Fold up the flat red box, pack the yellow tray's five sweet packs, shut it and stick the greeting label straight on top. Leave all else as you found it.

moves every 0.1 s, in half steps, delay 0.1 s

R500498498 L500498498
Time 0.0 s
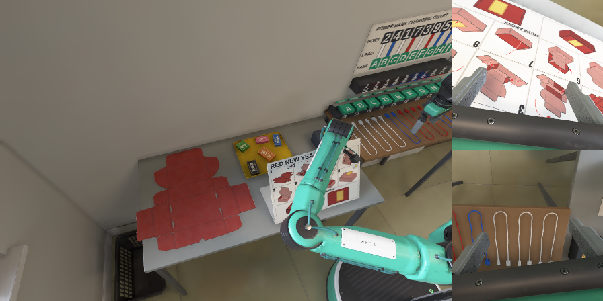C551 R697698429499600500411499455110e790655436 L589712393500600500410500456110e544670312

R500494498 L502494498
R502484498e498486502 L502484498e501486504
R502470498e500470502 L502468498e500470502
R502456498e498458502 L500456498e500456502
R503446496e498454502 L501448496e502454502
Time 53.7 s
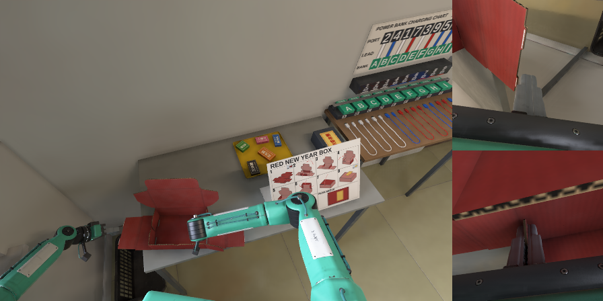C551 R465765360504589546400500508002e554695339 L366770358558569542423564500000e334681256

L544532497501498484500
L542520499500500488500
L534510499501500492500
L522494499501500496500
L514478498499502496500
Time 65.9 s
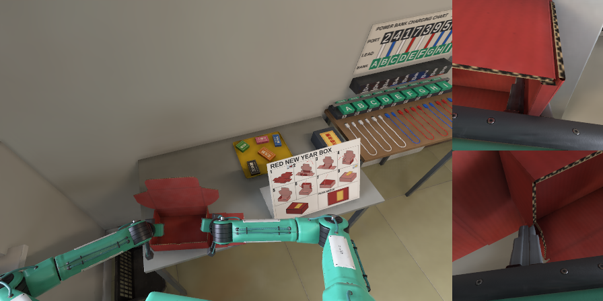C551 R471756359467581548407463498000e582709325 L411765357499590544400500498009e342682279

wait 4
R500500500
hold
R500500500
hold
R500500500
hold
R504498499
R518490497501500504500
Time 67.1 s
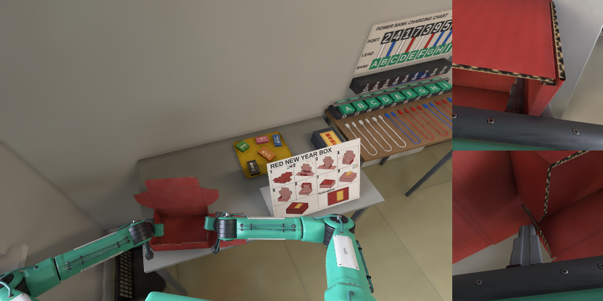C551 R472756359466582547407463499000e583709325 L411765357499590544400500498009e342682279

R538476496499500508500
R566460494500500514500
R588446492501500520500e611464462
R600442492501500522500e626452450
R600444494500500524500e624446438
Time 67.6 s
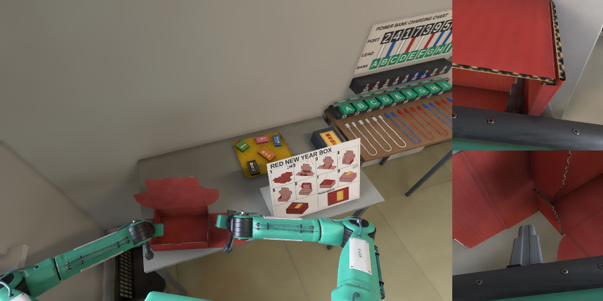C551 R487747358457577547412452499000e606702317 L411765357499590544400500498009e342682279

R595458499500500526500e616446427 L502512498505502493500
R587474502500498528500 L500510498504502485500
R568486505500500524500 L497508496504500477500
R548494507501500518500 L497506496504500473500
R523498504 L495504497504500471500
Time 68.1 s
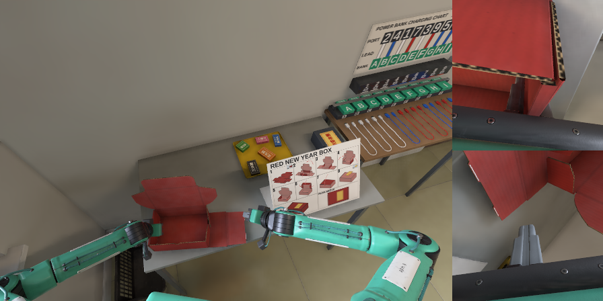C551 R509739358441566547425434499000e629690299 L410765357509589544401511498009e340681274

L495502497504500473500
L495500497504500477500
L498498498505500481500e492490487
L498498500504500489500
L500498500503500495500
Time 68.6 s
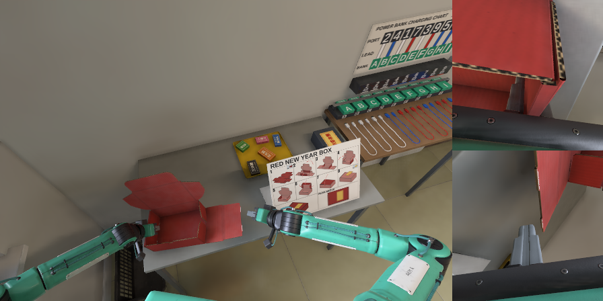C551 R511739359439564547427432498000e630690298 L410764356527585545405532498009e337678269

L500500500
hold
hold
hold
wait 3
R487514496499500504500
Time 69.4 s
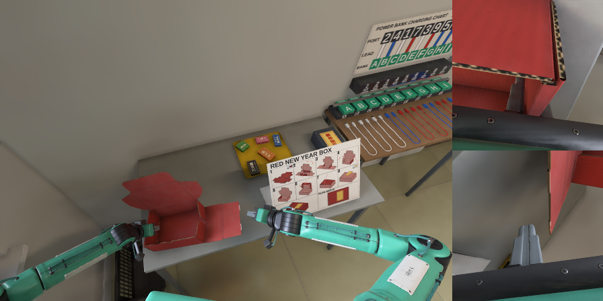C551 R511739359439564547427432498000e630690298 L410764356528585545405532498009e337678269

R473526496499500508500
R461530498499500508500
R455528497501500506500
R455520497
R463514498
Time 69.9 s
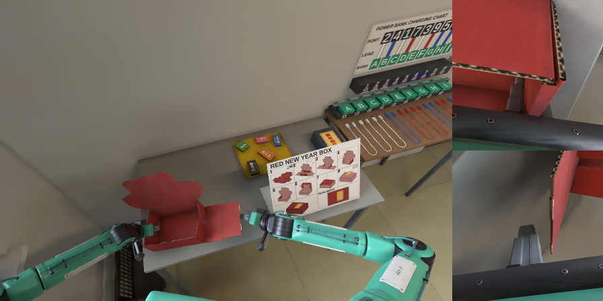C551 R501746358436561547431428498000e623700300 L410764356528585545405532498009e337678269

R477504498e482512513 L500500500503500508500
R491500497 L502502500502500514500
R496498499 L504506499503502520500
R496498499 L504506499502500526500
R494496499 L504508499502500528500
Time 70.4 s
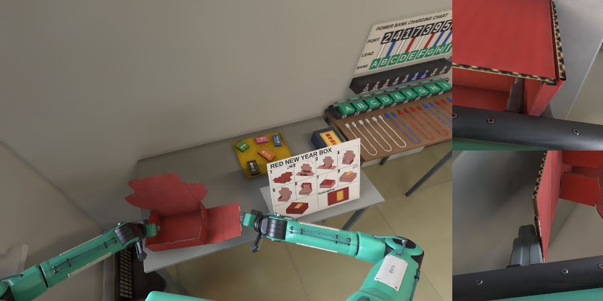C551 R498747358436561547430428498000e620702302 L410764356516588544402518498009e339679273

R492496499 L504510499502500526500
R488500498498498502500 L502512500504500524500
R482500499497496505500 L502512500503500520500
R467488499496496503500 L502512500504500512500
R453472497498498498500
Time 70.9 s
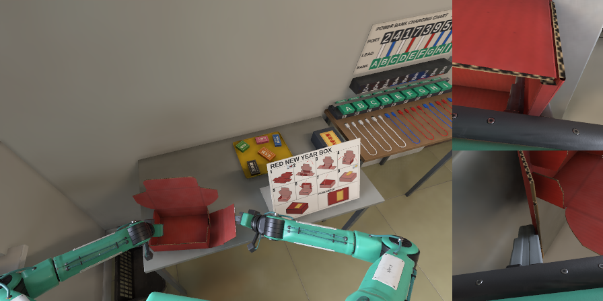C551 R493746358434560545432427498000e617703304 L411765356499590544400500498009e342682279

R441462497499498494500
R433460497498500490500e438504556
R427462497500500486500
R423472498501500482510
R425486498499498480507
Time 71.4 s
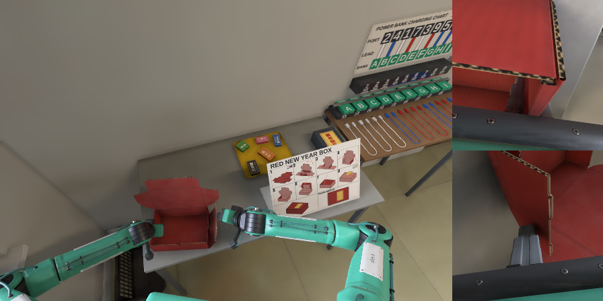C551 R476737358441567544425434498008e600705318 L411765356499590544400500498009e342682279

R431496497499498478500e408494557
R451506498497498480500
R469510499497498484521
R488512498498498490500
R500512498499498496540
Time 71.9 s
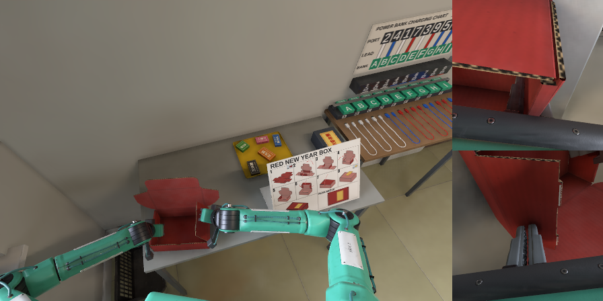C551 R464739357451577542415447498024e584704328 L411765356500590544400501498009e342682278

R506514499500498498521
R508520499500500498515
R506526499
R504532499499500496496
R500542500499500492500
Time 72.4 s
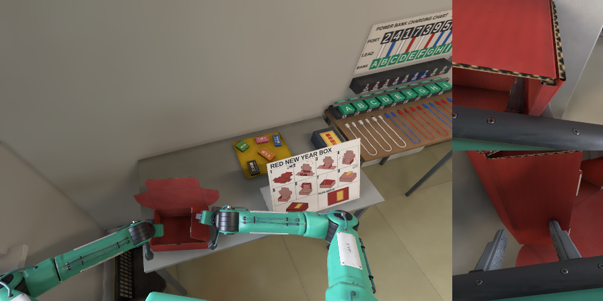C551 R465744357452578541414449498055e584706326 L411765356499590544400500498009e342682279

R496550499500500486483e474510504
R502554498500500478500e465502512
R508552499501500469500
R510546500501500465500
R508542499500500462500
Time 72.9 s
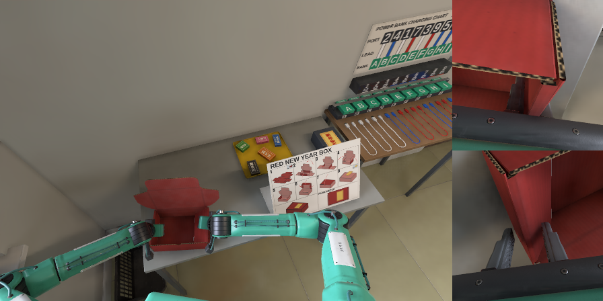C551 R466756357469585542406467497038e575707329 L411765356499590544400500498009e342682279

R506538499500500462500
R504530499500500464500
R502522500501500469500
R502514502500500478474e459490513
R506508501500502486500
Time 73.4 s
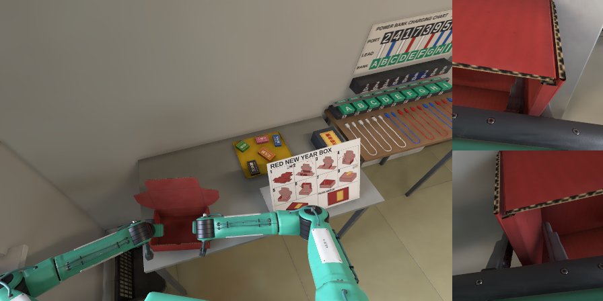C551 R465763357494590542400495497027e561705333 L411765356500590544400501498009e342682279

R516506501501502492472
R518508501501500494500
R516510501499500494500
hold
hold
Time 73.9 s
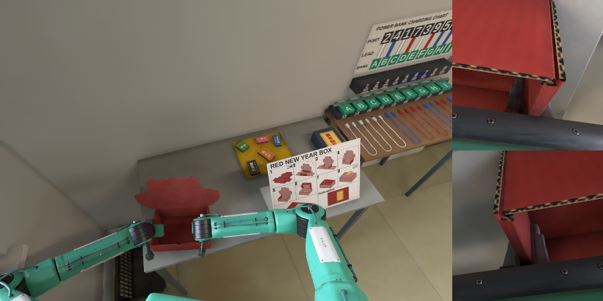C551 R467762357499590543400500498008e561704333 L411765356500590544400501498009e342682279

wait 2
R506514501500500500500
R506520501502500500500
R506528501
R506534501504500499500
R506540501506500499500
R506542501
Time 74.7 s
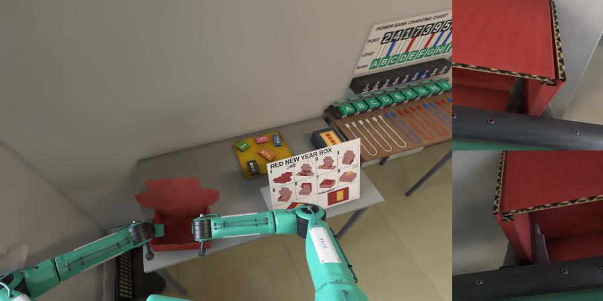C551 R467763357499590544400500498009e560705333 L411765356499590544400500498009e343682279

R508542499
hold
hold
hold
R506532499500500500500 L498510500
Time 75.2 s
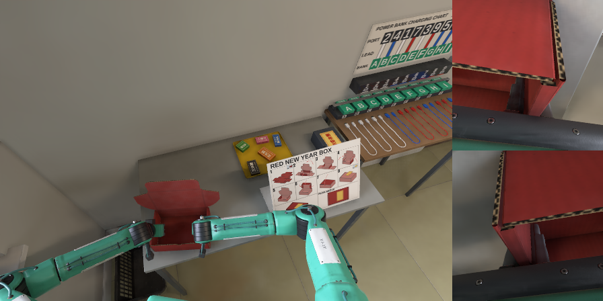C551 R467763357499589545400500498009e561705333 L411765356499590544400500498009e343682279

R504524499 L500506498502500502500
R500514502500496500500 L501502496500496500500
R495506507500492500500 L501498492500492500500
R491502518500486500500e501484508 L500498486500484500500
R490502526500480500500 L499498484500480500500
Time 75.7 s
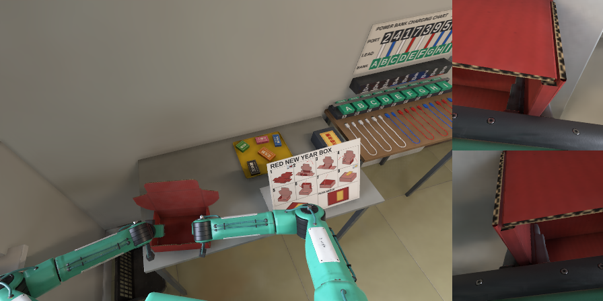C551 R467763359497589545400500492009e561704334 L410765355496590544400500492009e342683278

R488502528500478502500 L501496484500478500500
R488502528500478502500 L501496484500478500500
R486502529500478502500 L503498483502478500500
R484502529500476502500 L504498485502476500500
R484502529500476502500 L504498485502478500500e507508509
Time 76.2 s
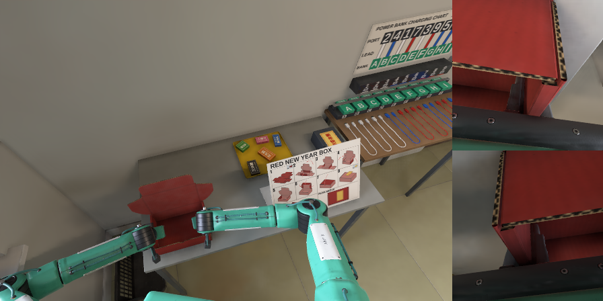C551 R463763367487589544404500471009e562699336 L409765351487590542404500471009e343686278

R482502527498478502500 L504498485502478500500
R482502525498478502500 L506498485502478500500
R483502523500478500500 L506496485502480500500
R486502516500484500500e489486508 L506496489502484500500
R489502510498490500500 L505498493502490500500
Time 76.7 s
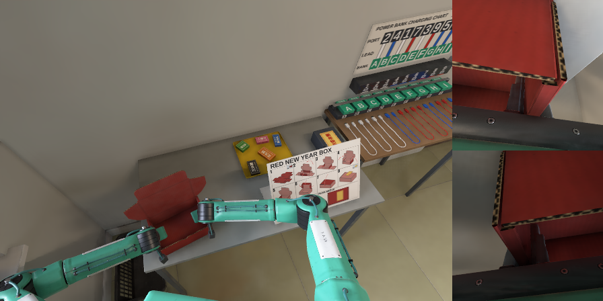C551 R459763374479589540412500453009e561696338 L410765347479590539412500453009e345688279

R495502505498494502500
L504498499500498502500
hold
R500502498500500500500
L504498499502500500500
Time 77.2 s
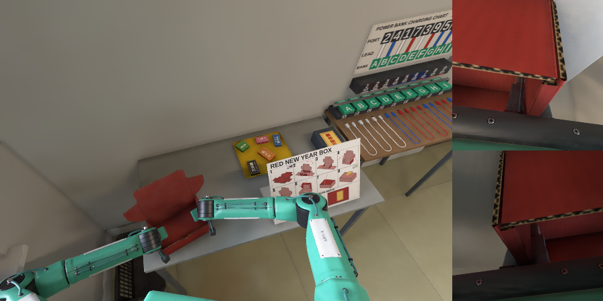C551 R459763375478589540413500451009e561695338 L410765347478590538413500451009e345688280

hold
R502498498500500500500
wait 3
R499500496498500500533 L502496500500500500533
R499502496498500500535 L504494499500500500535
R501500494496500499500 L503494495
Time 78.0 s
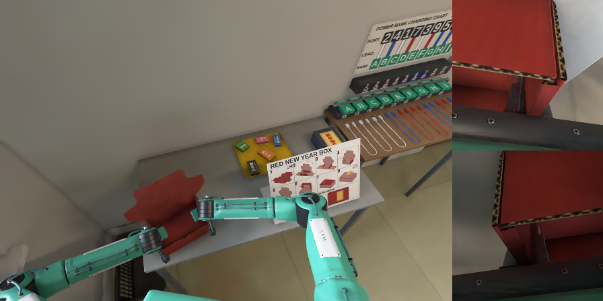C551 R459764375478589539413500451019e561695338 L410764347479590538413500451030e345688280

R505492495495500497500 L503492493498500500500
R507470495493500497500 L503476493496500499500
R509446491491500495500 L505454493493500497500
R510418488489500494500 L506430489491500495500
R512396484489500494500e503444522 L508410489489500494504
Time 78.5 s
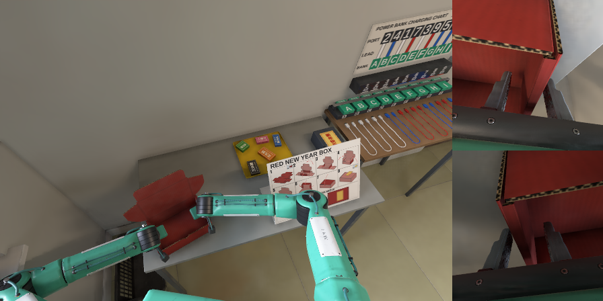C551 R460756373481592534413500451044e562690341 L411757345480592535413500451044e343685279

R520388473489504494497e509438521 L506396485489500494500e484450503
R530386461489506494500e519446515 L501388484489500494504
R544390444491510495500e530452509 L493380483489500494500
R554392433493514497500e539454506 L483376480491500495505
R559392426493514497500e541452504 L476374479491500497500
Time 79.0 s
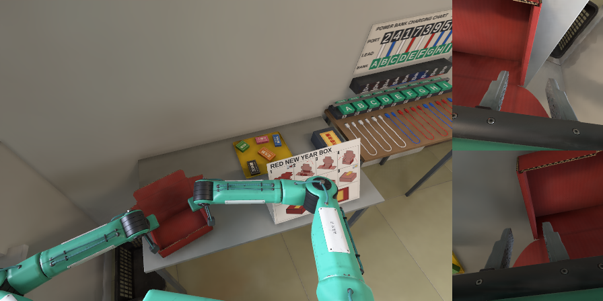C551 R467727363487596526410500456041e569675344 L410729342486596526413500451057e338670277

R559392426493514497496e537454502 L471376480491500497505
R559394426496516499500e533452501 L460380488493506497500
R561396425496516499500e530450499 L446386494496512499504
R559396426493514497500e535422501 L437394498496518499500
R556400430493514497500e532406499 L435404500498520498500
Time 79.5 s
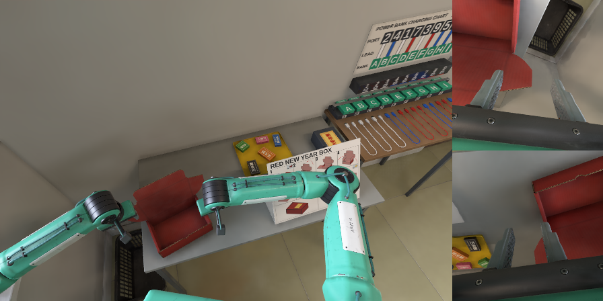C551 R482699344491597524405499468037e579660344 L399698338490597522410500457066e333658267

R546420444495512497500e525414494 L445426501498518500500
R532446462498508498500e523432492 L464448502498512500500
R519474481498504498500e511460494 L484474503
Re502486498 L496492501500502500500
hold
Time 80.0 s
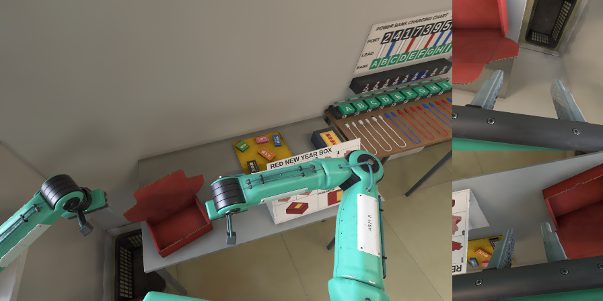C551 R491684334495597522403500475037e583645343 L388683339493598521405500468066e331654261

hold
hold
hold
R504496497 L506498497
hold
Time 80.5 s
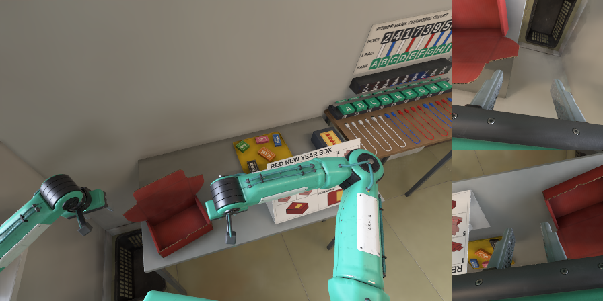C551 R491684334495597522403500475037e583645343 L388684339493597521405500468066e331654261

R504498497 L504496497
hold
R504498497
hold
B501498500
B503493499
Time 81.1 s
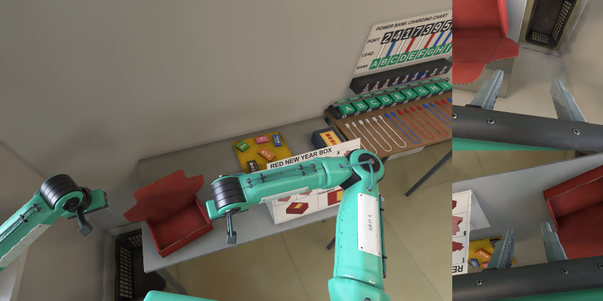C551 R491684334495597522403500475037e584645343 L388683339493597521405500468066e331654261

B507486498
L508498501500500502500 B511478497
B515470497
L506498501 B518463496
B521456495
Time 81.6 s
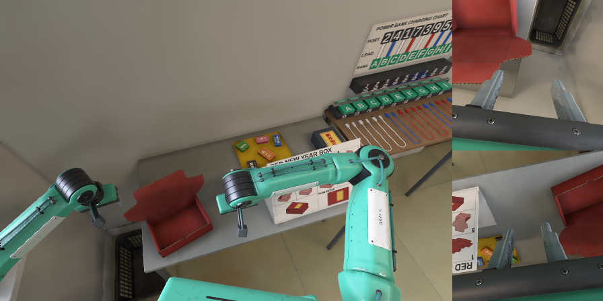C551 R502684340495597522403500476037e598645349 L400684346493597521405500469066e344654271

B523451494
B526446493
B528442492
B529438492
B530436492
